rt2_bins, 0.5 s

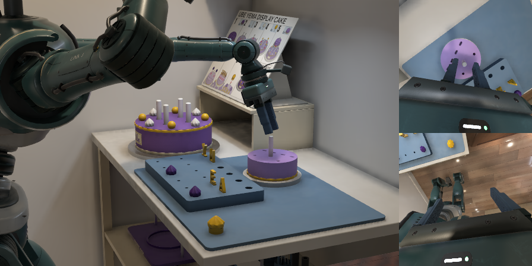R 231 -260 375, 0 0 -100, 0 -100 0, 110. L 658 54 149, 23 -24 -94, -73 -69 0, 34. Base. Camera -88 -1372 557, 35 90 -26, 93 -36 -1

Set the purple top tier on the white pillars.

0 128 128 128 128 128 128 0 131 126 98 128 128 128 176 128 128 128
